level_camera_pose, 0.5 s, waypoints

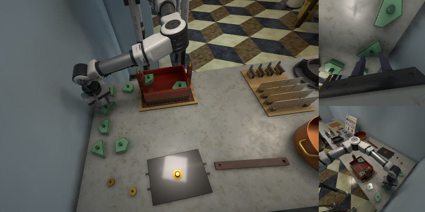R -336 566 413, -9 99 11, -77 -1 -64, 39. Base. Camera 623, -8 83 56, 100 9 0
R416642353491599511423499436039 B500500500

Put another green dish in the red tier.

R416646353490599510423499436039
